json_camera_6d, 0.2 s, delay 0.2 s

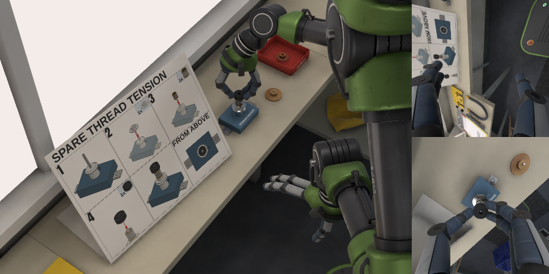R 84 -113 1730, 4 65 76, 99 -12 5, 20, tips 0 -20 145, 12 17 146, -12 17 146. L 183 150 1389, -41 25 88, 63 77 8, 126, tips 0 75 145, 12 -74 147, -12 -74 147. Base. Camera 1349, -2 -65 -76
{"right": {"position": [0.084, -0.113, 1.730], "rotation": [-0.120, -0.751, 0.649, 0.992, -0.118, 0.047], "gripper": 0.020, "thumb": [0.000, -0.020, 0.145], "index": [0.012, 0.017, 0.146], "middle": [-0.012, 0.017, 0.146]}, "left": {"position": [0.183, 0.150, 1.389], "rotation": [0.655, -0.588, 0.475, 0.634, 0.770, 0.080], "gripper": 0.126, "thumb": [0.000, 0.075, 0.145], "index": [0.012, -0.074, 0.147], "middle": [-0.012, -0.074, 0.147]}, "base": [0.000, 0.000, 0.000]}

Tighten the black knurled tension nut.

{"right": {"position": [0.084, -0.113, 1.729], "rotation": [-0.512, -0.648, 0.564, 0.859, -0.405, 0.314], "gripper": 0.029, "thumb": [0.000, -0.024, 0.145], "index": [0.012, 0.022, 0.146], "middle": [-0.012, 0.022, 0.146]}, "left": {"position": [0.182, 0.150, 1.390], "rotation": [0.655, -0.588, 0.475, 0.633, 0.770, 0.081], "gripper": 0.126, "thumb": [0.000, 0.075, 0.145], "index": [0.012, -0.074, 0.147], "middle": [-0.012, -0.074, 0.147]}, "base": [0.000, 0.000, 0.000]}
